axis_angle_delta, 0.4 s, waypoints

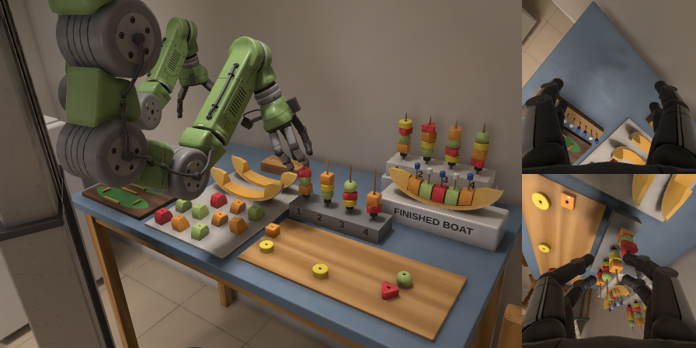R 449 -58 172, 31 -23 -92, 60 80 0, 40, tips 19 -28 146, 18 28 147, -18 28 147, -18 -28 146. L 362 479 175, 15 14 -98, 94 -31 10, 126, tips 18 74 147, 18 -74 147, -18 -74 147, -18 74 147. Base. Camera 37 -910 583, 31 85 -43, 92 -38 -8

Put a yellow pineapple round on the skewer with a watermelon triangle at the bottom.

right position: -7.6 -3.7 -3.2; rotation: 0.00 0.01 -1.00 25.1; gripper: 4.1; thumb: 0.0 0.0 0.0; index: 0.0 0.0 0.0; middle: 0.0 0.0 0.0; ring: 0.0 -0.1 0.0
left position: 0.0 0.0 0.0
base: 0.0 0.0 0.0
